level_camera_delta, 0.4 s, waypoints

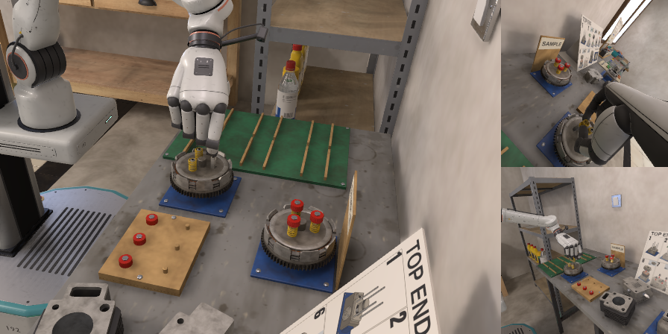R -52 465 747, -1 100 -5, 1 -5 -100, 4, tips 24 47 155, 26 81 157, 9 64 89, -15 61 79, -31 59 72. Camera 1374, 3 56 83, 100 -5 0

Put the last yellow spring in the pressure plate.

R501504497500500500496t501504498i501496498m500500500r500501500l501500501
